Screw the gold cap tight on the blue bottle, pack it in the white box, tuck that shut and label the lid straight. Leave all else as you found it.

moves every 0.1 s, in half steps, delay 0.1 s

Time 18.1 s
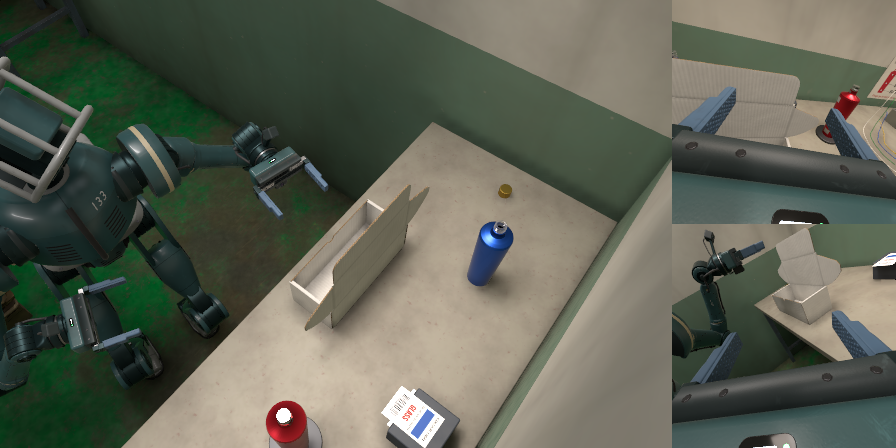C558 R384766368591507540538520410110e290823349 L476743417561508421421500439110e434802500

hold
R500496500 L500496500
R500484500e500484500 L500484500e500484500
R500470500e499468501 L500470500e499470499
R500458500e500458500 L500456500e500458500
R500450500e507454493 L500448500e507448501
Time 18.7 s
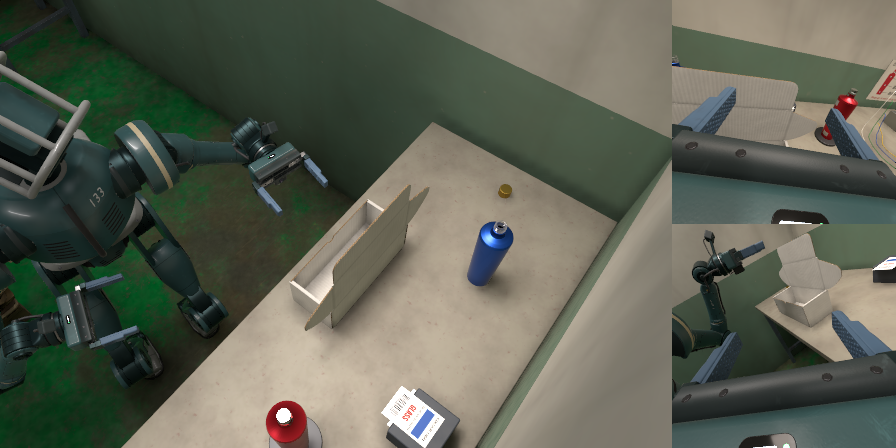C558 R384761368591507540538520410110e290820349 L476738417561508421421500439110e434798500

R500448500e508454491 L500448500e507448501
R500456500e503458497 L500456500e501456501
R500460500e499460501 L500462500e497462500
R500460500e499460501 L500460500e499460499
R500460500e499460501 L500462500e499462499
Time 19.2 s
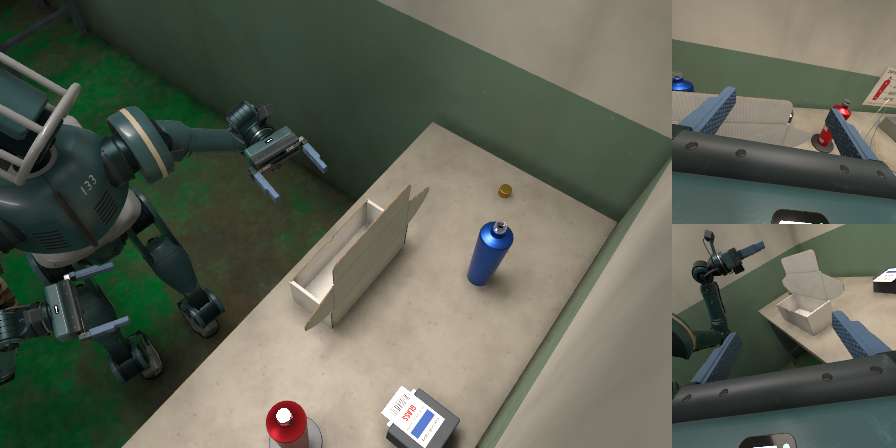C558 R384748368591507540538520410110e291807347 L476725417561508421421500439110e435785500

R500460500e499460501 L500460500e500460500
R500460500e500460500 L500460500e500460500
R500462500e499462501 L500462500e499462501
R500472500e492466509 L500472500e492472501
R500486500e491478510 L500486500e490486499
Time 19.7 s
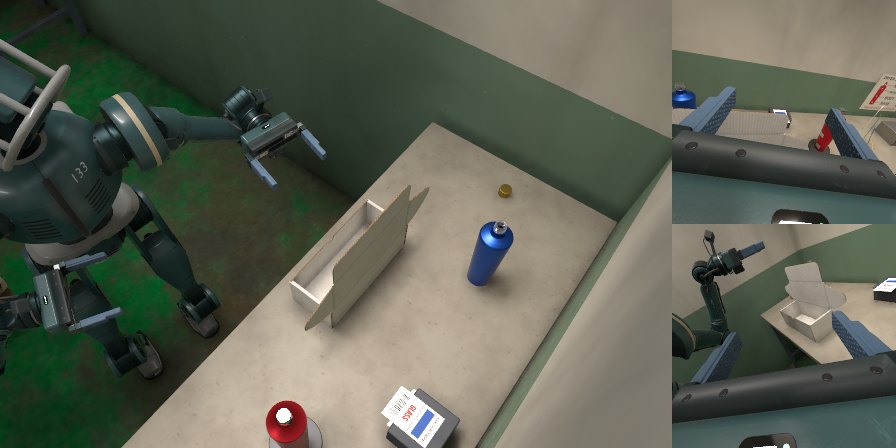C558 R384737368591507540538520410110e291797347 L476715417561508421421500439110e435774500

hold
hold
hold
hold
hold
B500501500
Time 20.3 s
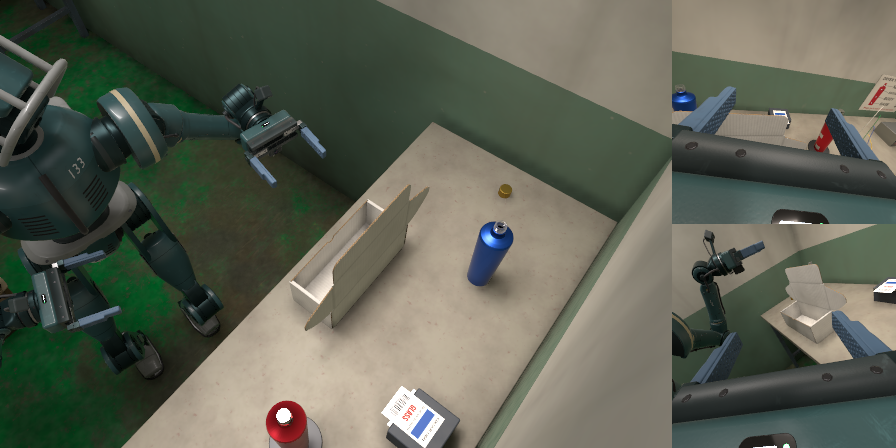C558 R384737368591507540538520410110e289794349 L476714417561508421421500439110e434773500

B500504500
B501507499
B502511499
B502514499
B502517499
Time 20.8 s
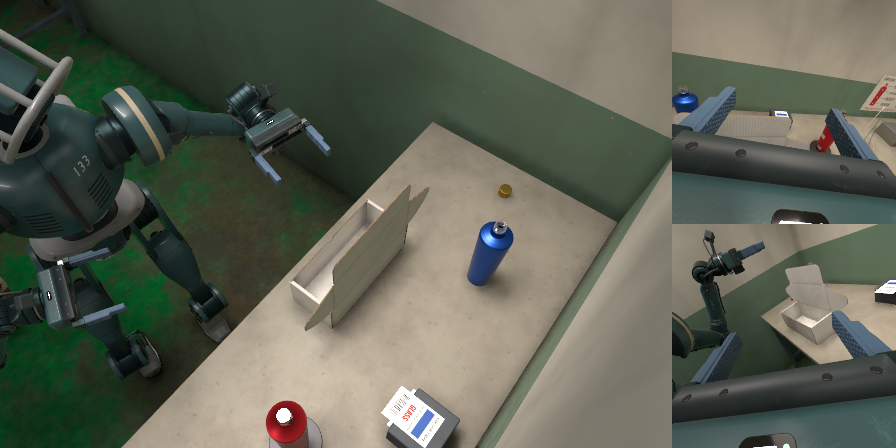C558 R387737369592507540538520410110e292794350 L479714419561508421421500439110e436773501

B502519498
B503522498
B504525497
B504528497
B504530497
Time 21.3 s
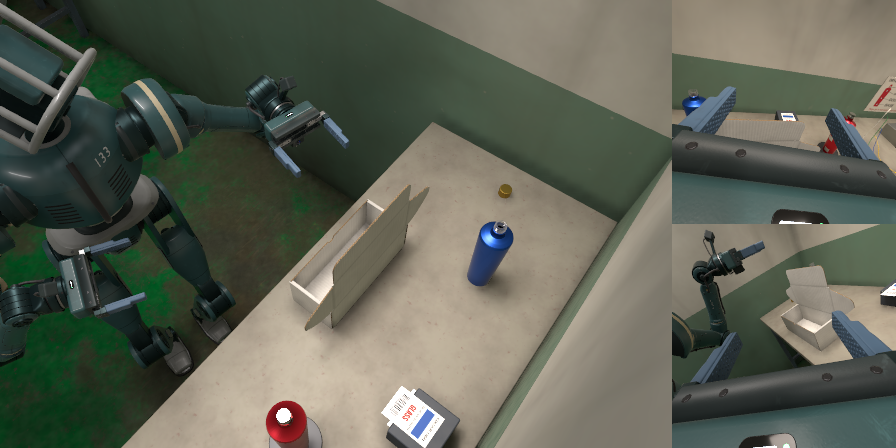C558 R396737375592507539537520409110e301794357 L489714424560508421420500439110e446773507

B504532497
B504533497
B504535497
B505536497
B505538497
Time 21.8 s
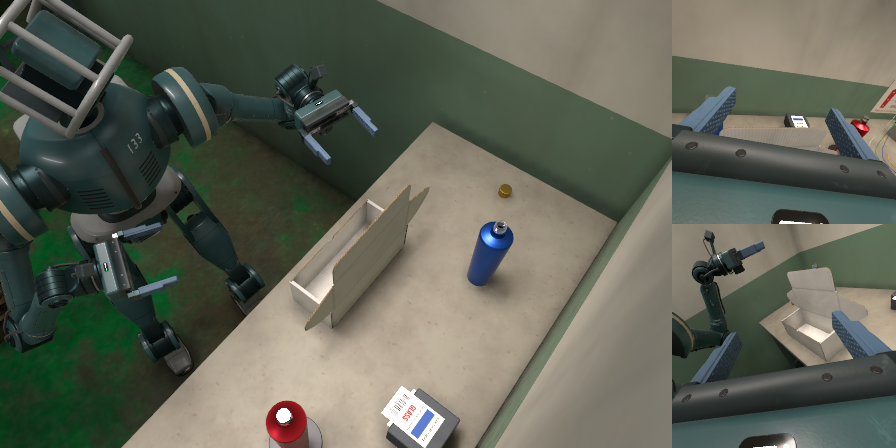C558 R411737385592507538536520409110e315794367 L504714432560508420420500440110e462773515

B505538496
B505539496
B505539496
B505539497
B506539497
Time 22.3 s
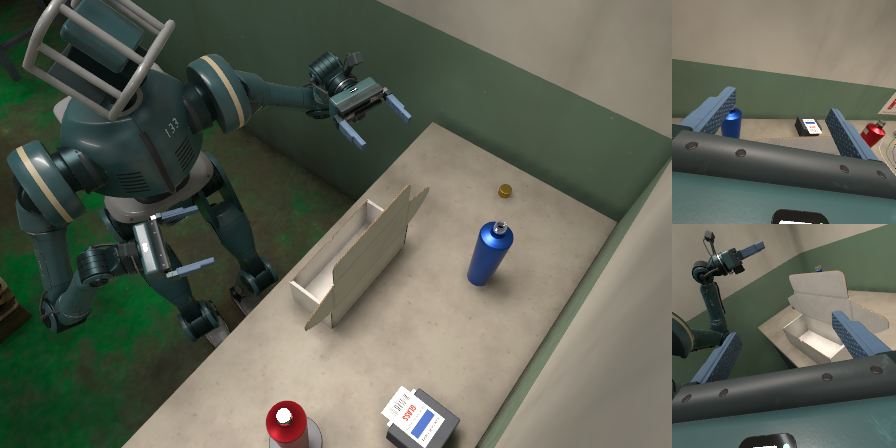C558 R428737395593507536535520408110e332794378 L522714441558508419419500441110e481773524

B506539496
B505538496
B504536497
B504535497
B505534497
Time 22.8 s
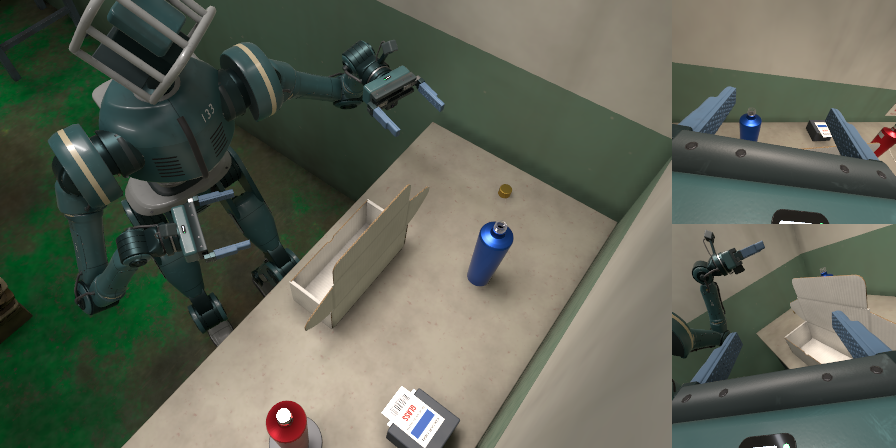C558 R445737405593507535533520408110e349794389 L540714449557508418418500442110e500773533

L500500500 B505532497
B504530497
B503528497
B503525498
B503522498
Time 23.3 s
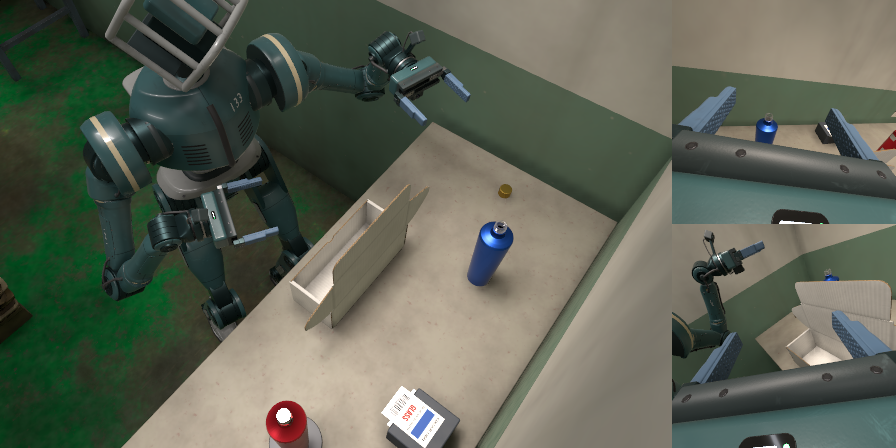C558 R459737412594507534532520407110e363794398 L554714456556508418418500443110e516773541

B503520498
B502517498
B502514499
B501510499
B501507499
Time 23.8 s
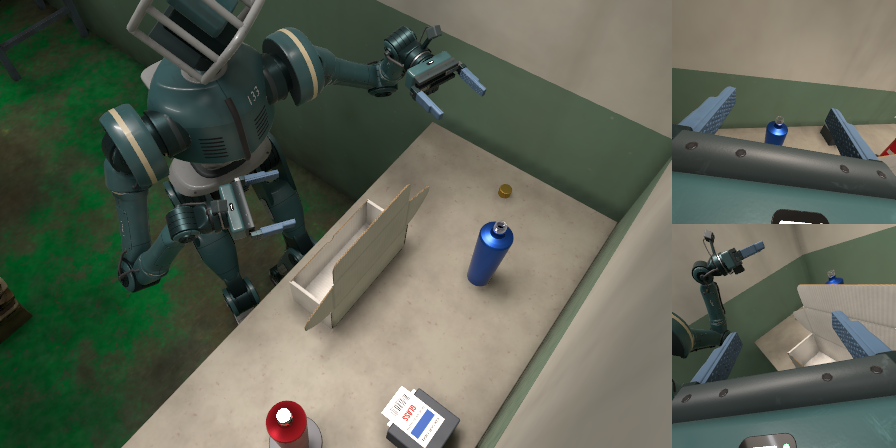C558 R467737416594507534532520407110e371794403 L563714460556508417417500444110e525773545

B501504500
hold
hold
hold
hold
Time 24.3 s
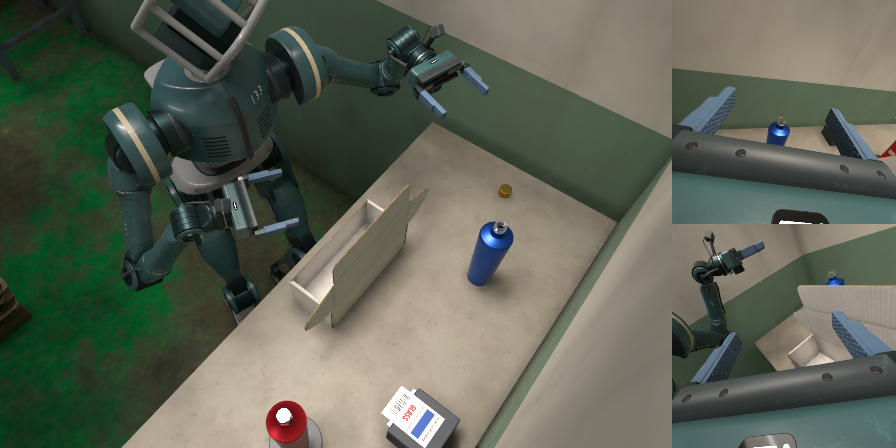C558 R468737417594507534532520407110e373794404 L564714460556508417417500444110e527773546

hold
L504516493500506500500
L510532485500512503500
L516550479500516503500
L518562473500518503500
L522574466499520501500
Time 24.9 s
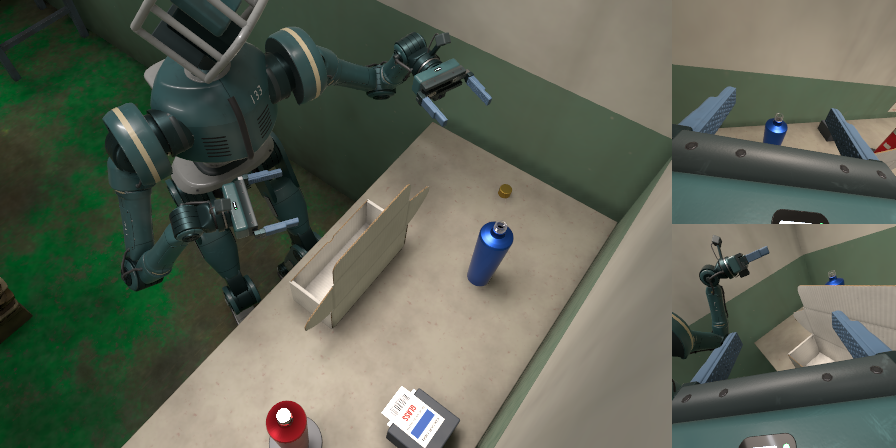C558 R468737417594507534532520407110e373794404 L566720457549508413413499450110e524777545

L525582463499520501497
L529592461500520500500
L530596460500518497500
L530598460501516496500
L529594461504516496500
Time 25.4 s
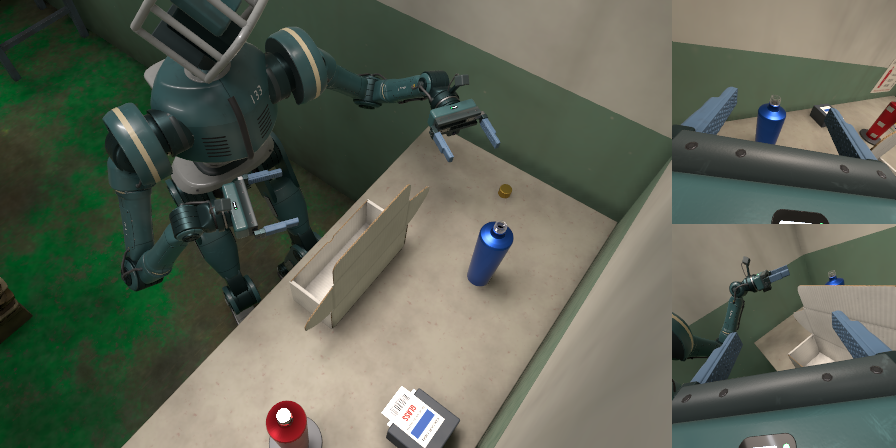C558 R468737417594507534532520407110e373794404 L573743447533508406406498467107e516785544

L527590463505516497500
L525588466505516497500
L522578469505516497500
L519568472506514500497
L516556476503512500500
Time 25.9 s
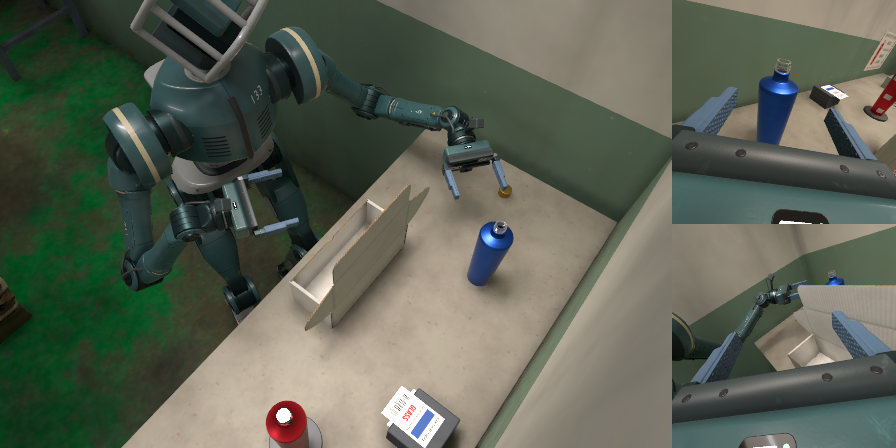C558 R468737417594507534532520407110e373794404 L579767437518511402402502482107e516788537

L513544482501508501500
L511532488497506503500
L507522493496504504500
L504512496
hold
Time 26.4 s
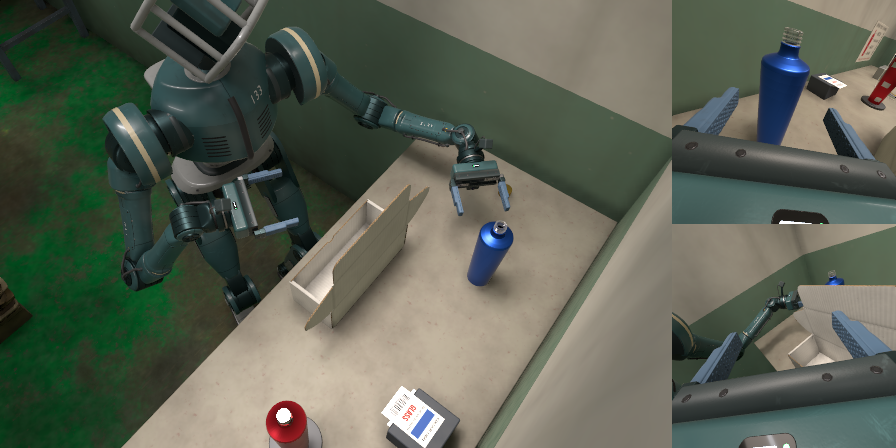C558 R468737417594507534532520407110e373794404 L582779432510510401400500490104e517789529

hold
hold
L504506477
L507510453
L508512443
L508512443500500500495
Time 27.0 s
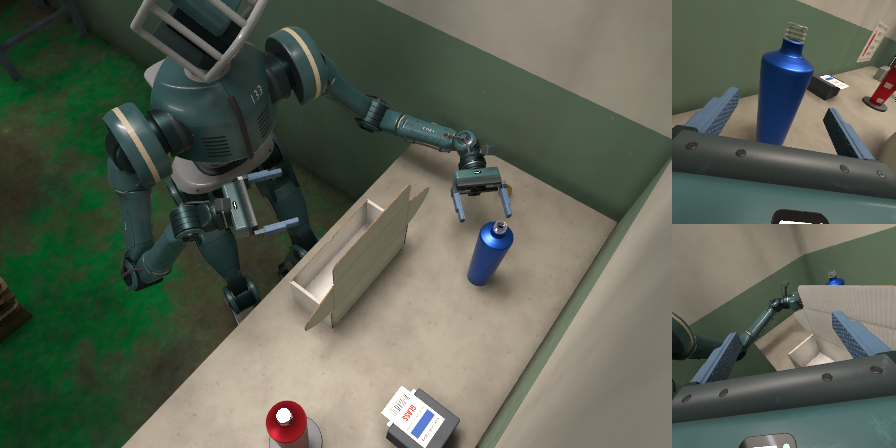C558 R468737417594507534532520407110e373794404 L583780427510511401400500490104e519789525

L508510446e507500450
L507506450500498500495
L504506453
L503504460
L503502479
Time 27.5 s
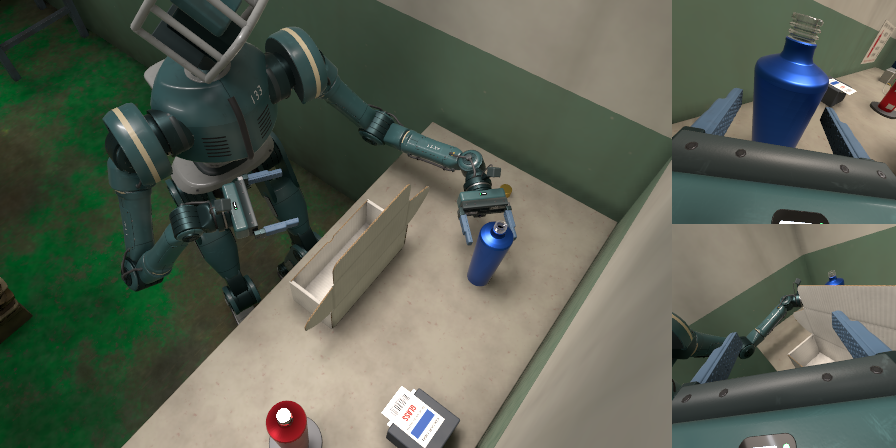C558 R468737417594507534532520407110e373794404 L585783413510510401401500490096e521789513

hold
L500500500
L500500500500500500460
hold
hold
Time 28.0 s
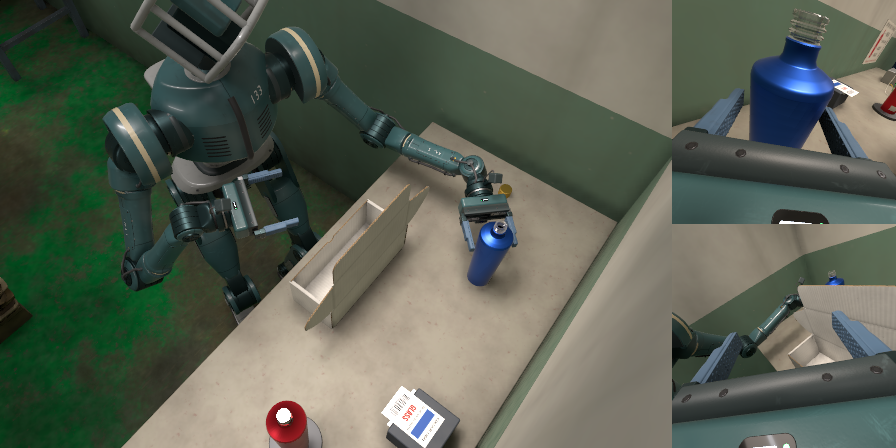C558 R468737417594507534532520407110e373794404 L585783410510511401401500490088e522788511

hold
hold
hold
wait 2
L500476503
L498452509
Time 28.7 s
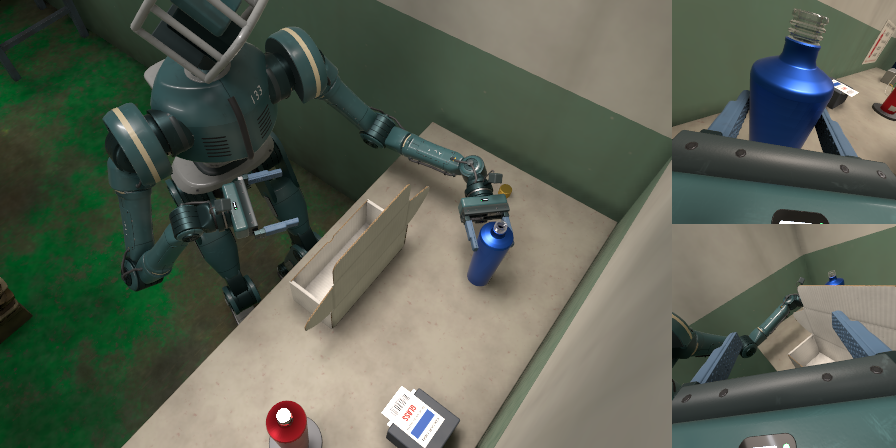C558 R468737417594507534532520407110e373794404 L585783410510511401401500490076e522788511

L493428526499504499500
L486422546499506499500
L480424571499508499500
L474430589499512499500e501488565
L472432598497514497500
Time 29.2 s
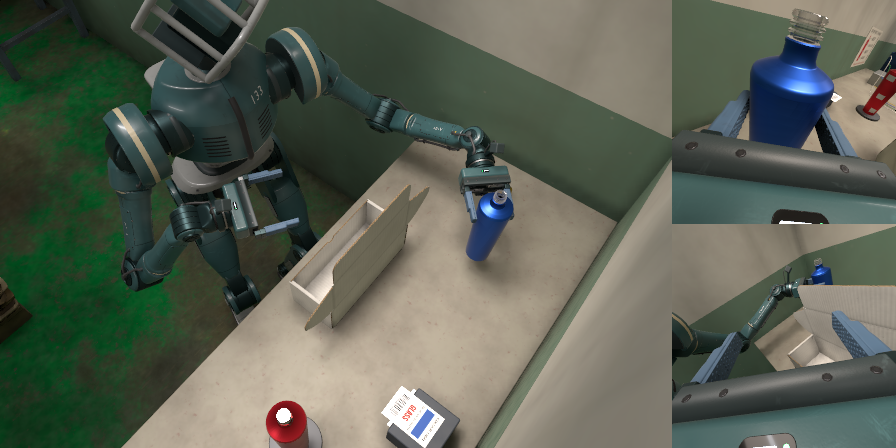C558 R469737417594507534532520407110e373794404 L582765422505512401400500495076e526784521

L471432600497514497500
L466434598499514499500
L459434597497514500500
L446440594497516500500
L433446588499516499500e474502541
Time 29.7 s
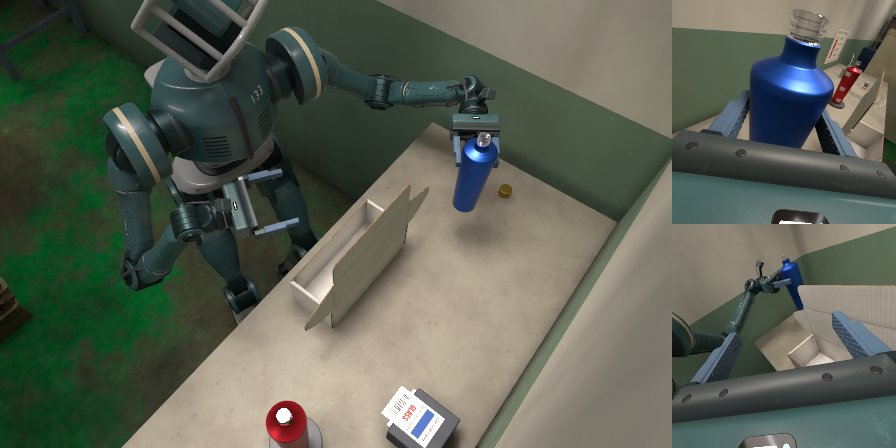C558 R469737417594507534532520407110e373794404 L573748449493511401400500507076e524780539

L420452582499518499500
L410460575499518499500
L399466563499520499500
L390470547497522500500
L385476516497524500500
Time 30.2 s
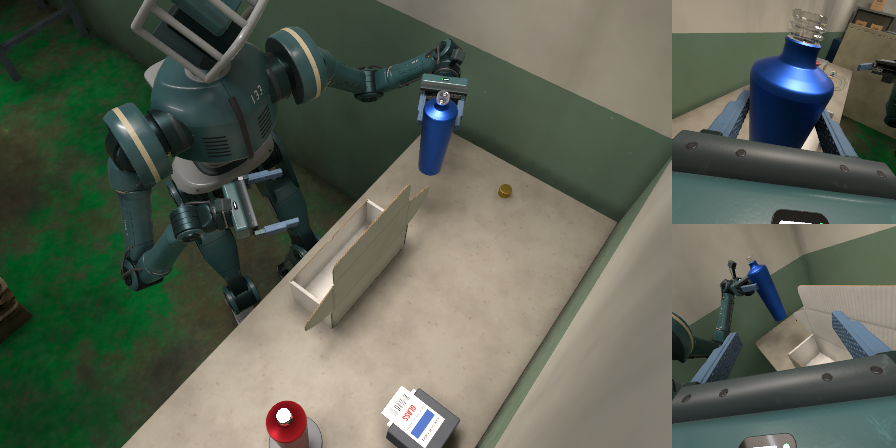C558 R469737417594507534532520407110e373794404 L550737469477511403403500523076e516782549

R503502500 L384480483499524499500
R516512503493496499500 L395486450500524500500
R533524508487494497495 L410492426499522501500
R549534511481492494500 L422496413499520501500
R555540511478490494494 L428496407497518500500
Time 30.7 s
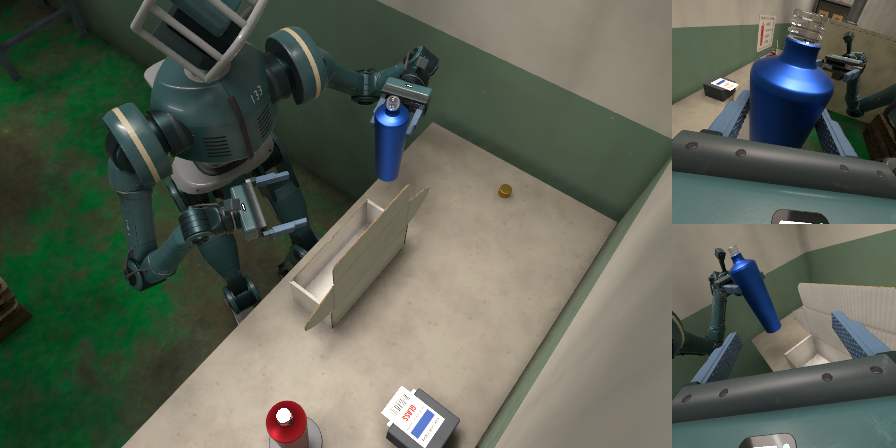C558 R474740418593508536535513407105e375794405 L522734458457511410410500543076e514783548

R547534510480490496500 L430496404497518500500
R533524508486494498500 L432496405499518501500
R516512503493498499500 L438498413499516501500
R504504501 L446498423499514501500e538490430
L458496439500510500500e526496435
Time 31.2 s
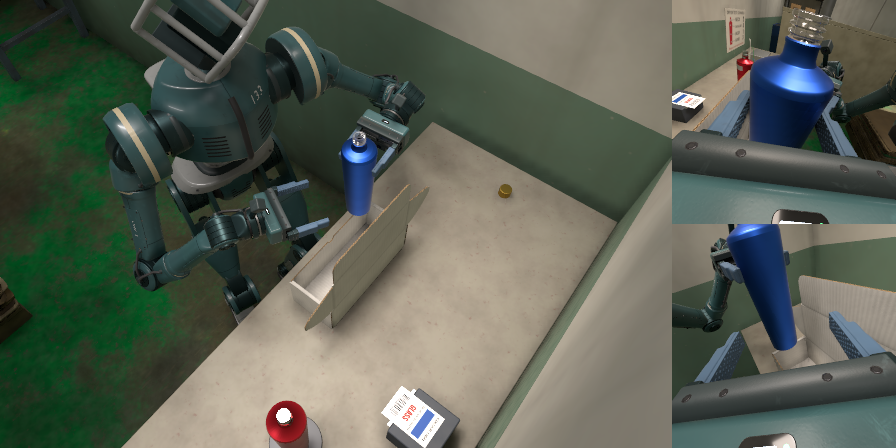C558 R483747420591511540541500409103e380795405 L503734433442511419419500558076e528777536

L470496458500506500500e517498451
L486496480
hold
L501496499
hold
R501500501
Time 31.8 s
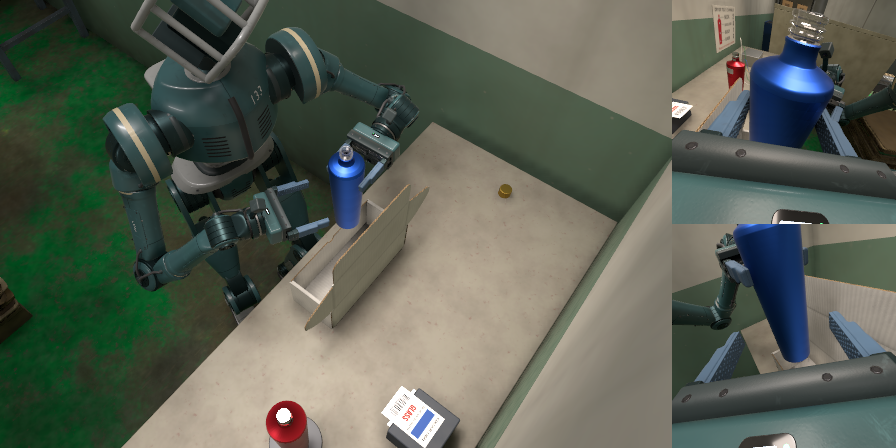C558 R483747420591511540541500409103e380795405 L497734425439511421421500561076e532777526

R517498507
R536496513497498500497
R544498517
R544500517500500500497 L500498500499502501500
R542502519
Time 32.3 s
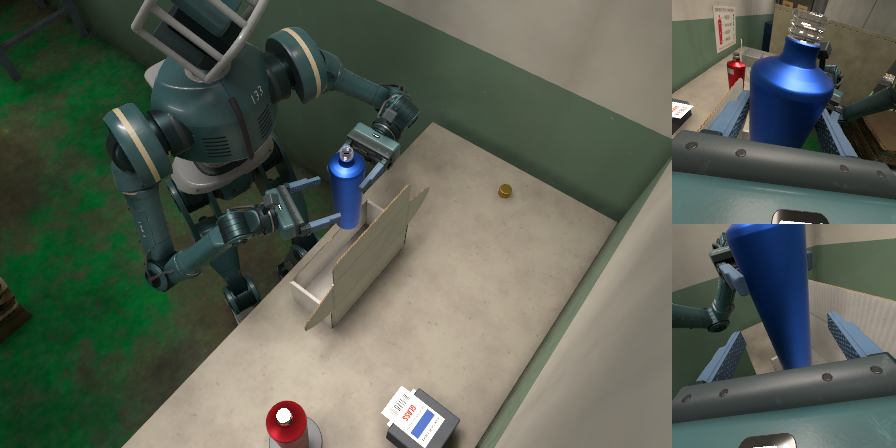C558 R491747423590511541541499409097e387794404 L498734425439511421421500561076e532777526

R539502519500500500497
R535504518
R529504515
R517502507
R506500502
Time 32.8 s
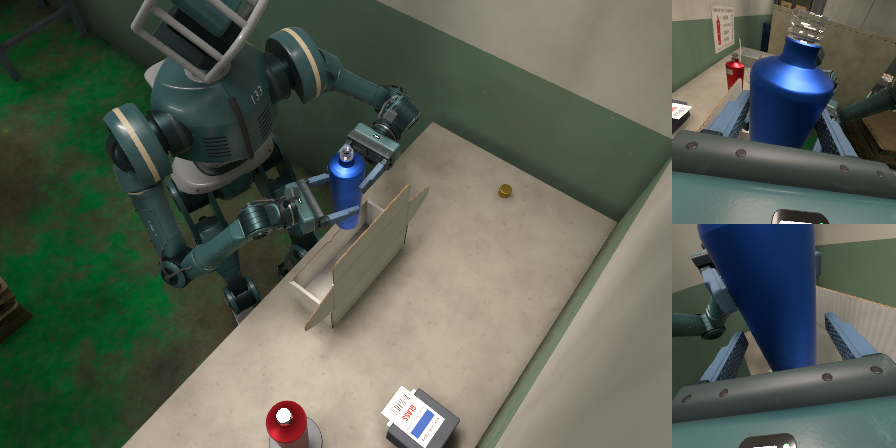C558 R500748427590511541541500409094e396794407 L498734425438511422421500562076e532777525

hold
R499500501500500500462
hold
hold
hold
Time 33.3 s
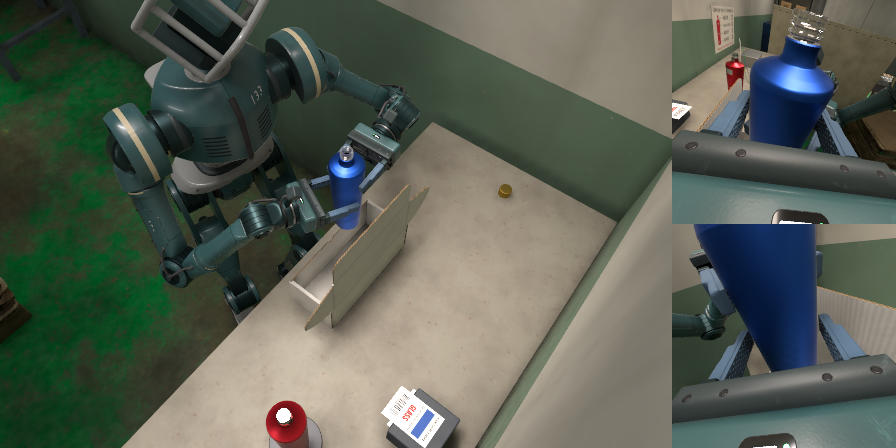C558 R501748427590511541541500409076e397794407 L498734425438511422421500562076e532777525

hold
hold
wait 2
L501498499499498499525
hold
L500502500500500500500
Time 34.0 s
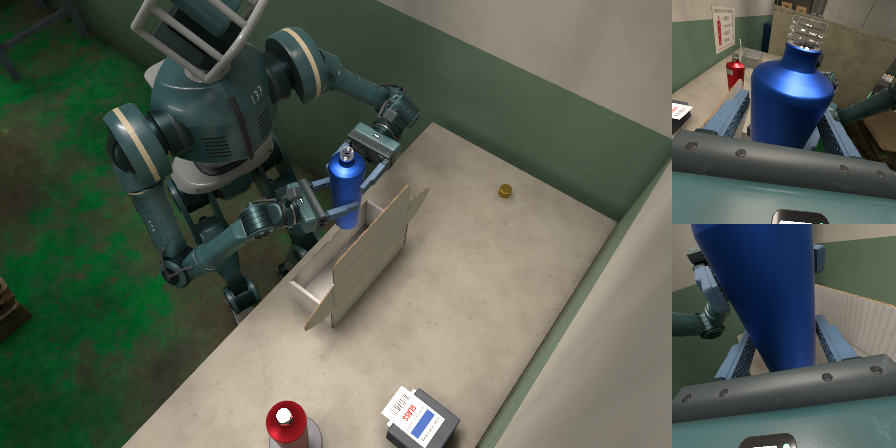C558 R501748427590512541541500409071e397794407 L498733425439510422421500561086e532777525

hold
hold
hold
L506498511
L522496533
L544498552507490493500
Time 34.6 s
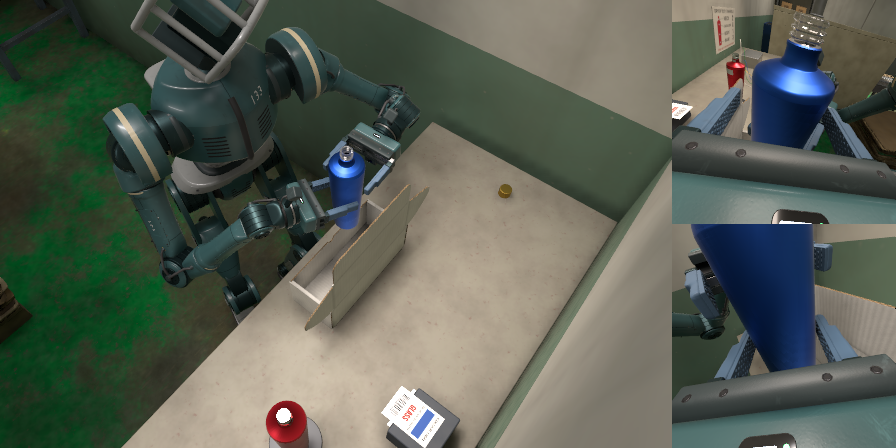C558 R501748427590512541541500409071e397794407 L498733426439510422421500562101e532777526

L565504565517474478500
L576516559530462475491
L585536540536456489500
L591552521537452506485
L592560514535450520500
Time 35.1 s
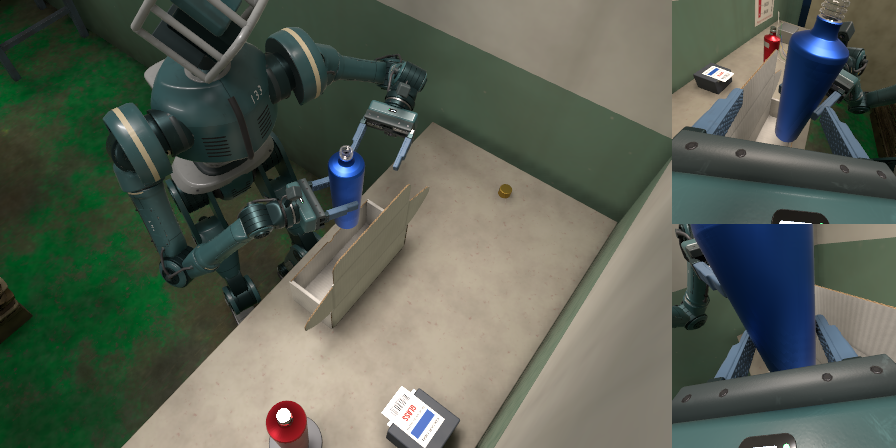C558 R501748427590512541541500409071e397794407 L516737440462533413408501540092e532766546

L590560510533448529492
L587558510528448535500
L586558512525448535491
L586558514522448533500
L586558517520448531492
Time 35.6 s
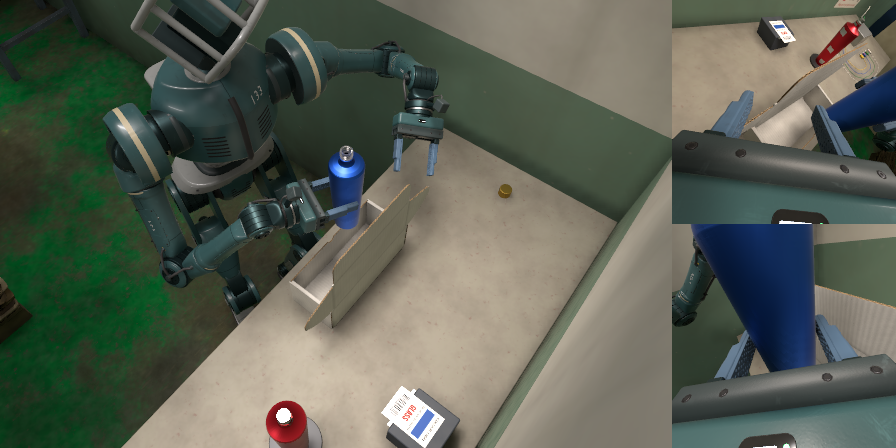C558 R501748427590512541541500409071e397794407 L540753443492552415405469490067e530762553

L586558523519450530500
L587558529520450526500
L586560533520450523500
L586560539520452520500
L589558544522452517500
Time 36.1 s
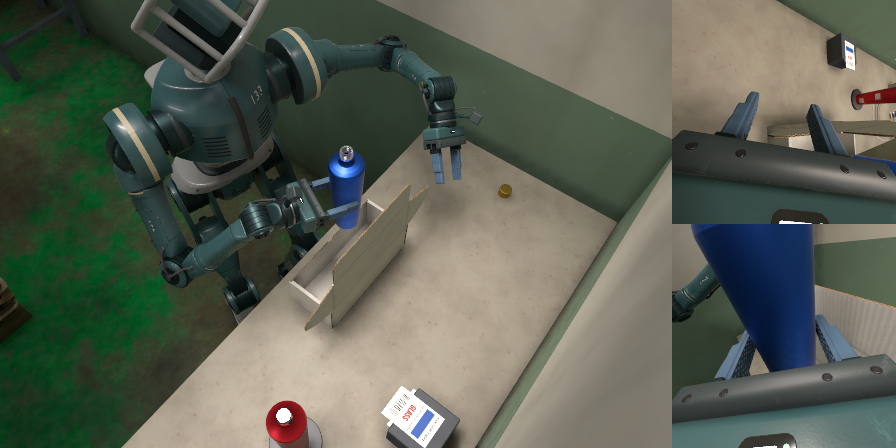C558 R501748427590512541541500409071e397794407 L564770450514568428432453443059e530758555

L590556550521450516500
L588558554521448516500e514482491
L587558555519448517500e517482483
L587556555517448517500e520486478
L584556556518448516500e519500469
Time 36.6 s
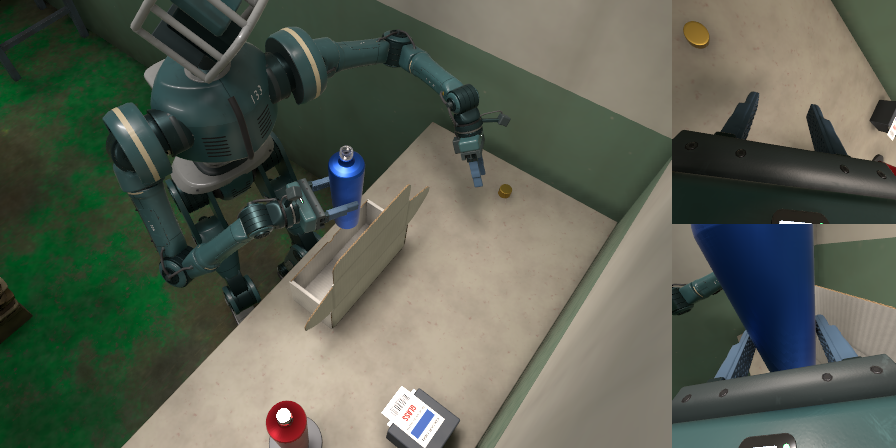C558 R501748427590512541541500409071e396794407 L588786464529584453475460412059e534752553

L579554556518450516500e518520455
L567546548522456514500
L546536538529466512500
L527520524527480508500
L510506509513492503500
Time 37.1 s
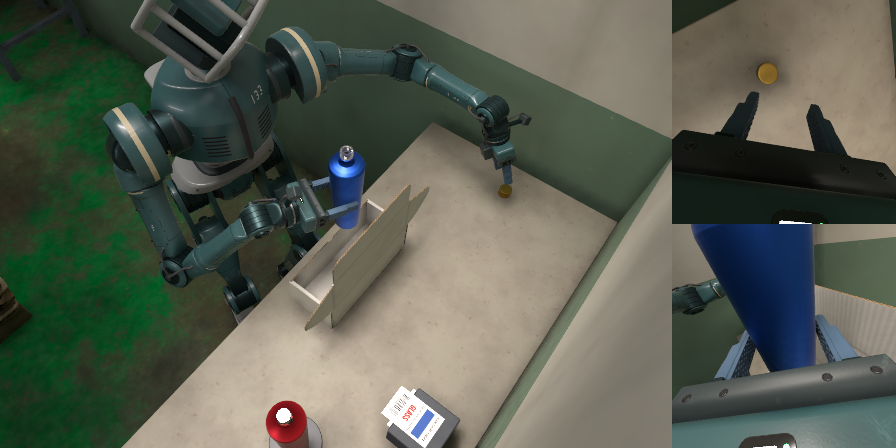C558 R501748427590512541541500409071e397794407 L607799477530594485519479404059e540756540

L501500501503498500500
hold
hold
hold
hold
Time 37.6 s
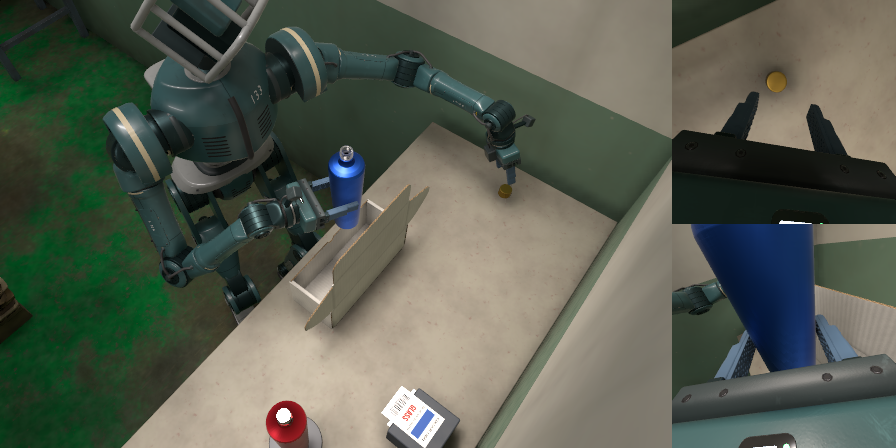C558 R501748427590512541541500409071e397794407 L609800479529595492523485404059e541756537

L499498499
hold
L499500499
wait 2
L504514501502500507500
L509530502505498515500
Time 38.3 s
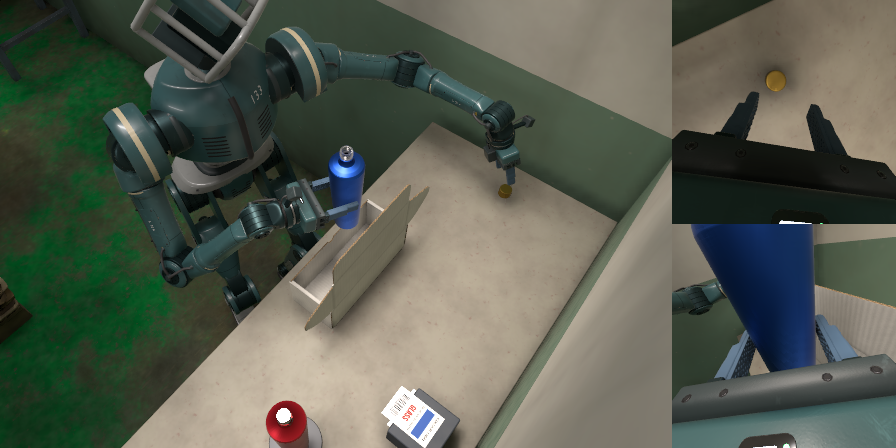C558 R501748427590512541541500409071e396794407 L609800478529595492523485404059e541756537

L514546505507498522500
L516554506506498527500
L516556506507498528500
L513554503507498525496
L507548501504500517500
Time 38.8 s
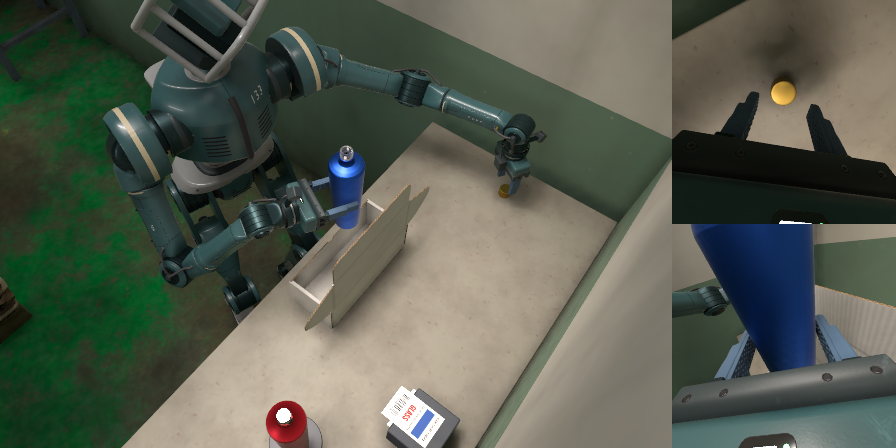C558 R501748427590512541541500409071e397794407 L612814479506600498526497404059e543758521

L504542501502500510495
L503536503
L501530501
L501518501
hold
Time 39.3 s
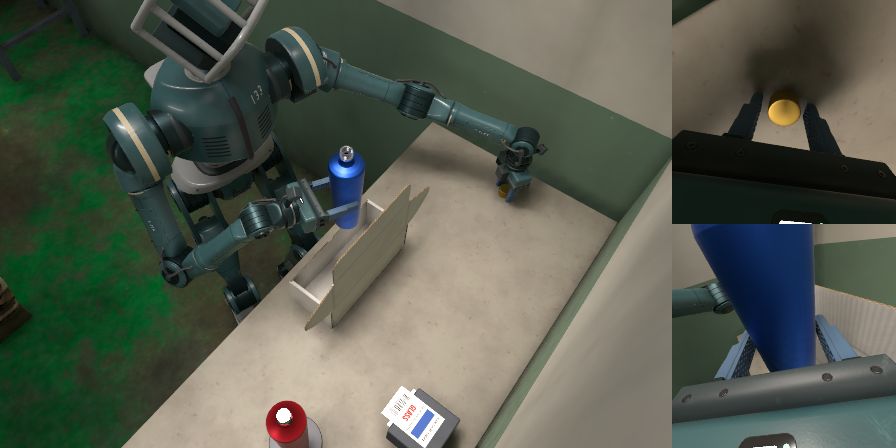C558 R501748427590512541541500409071e396794407 L613824480499600500527500404051e544757508

hold
L500500500500500500470
hold
hold
hold
hold
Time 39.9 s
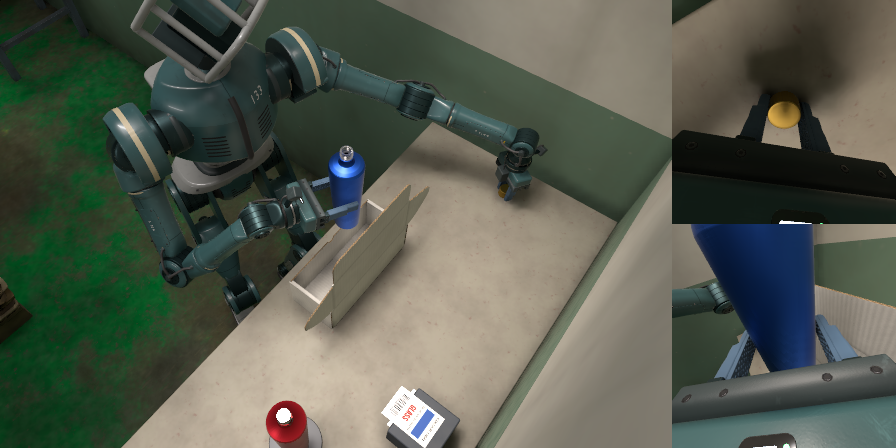C558 R501748427590512541541500409071e396794407 L613824480500600500527500404035e544757507

hold
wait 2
R494498495496500502500 L490476502
R489502488488500505500 L480448504500502497500
R485502484483500507500e497488479 L470430503499516492500
R483504483482498508500 L463424497498530490500
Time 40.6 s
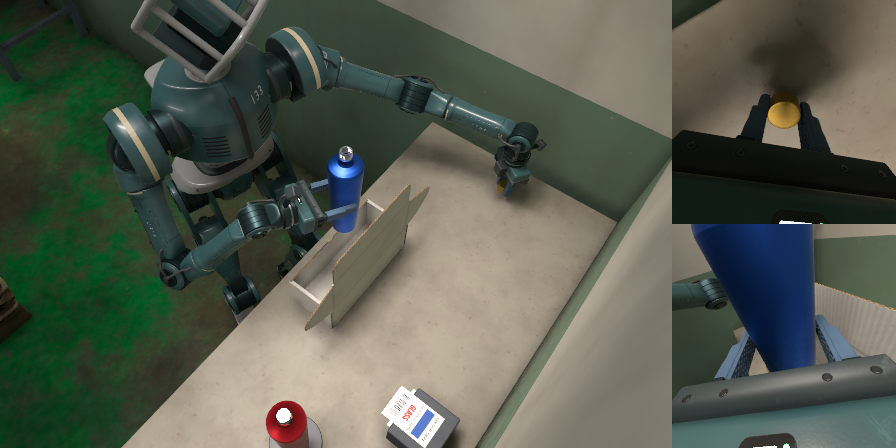C558 R499749426590517540542495409071e396792405 L611817480502600500525500403034e544758514

R479506476479498511500 L448426478489526501500
R473508471475500513500 L431428458474514517500e494500534
R468510464470500516500 L416428444464500532500
R463510457466500518500 L408426438460490542500
R459510450464502519500 L405424438463488542500e497498516
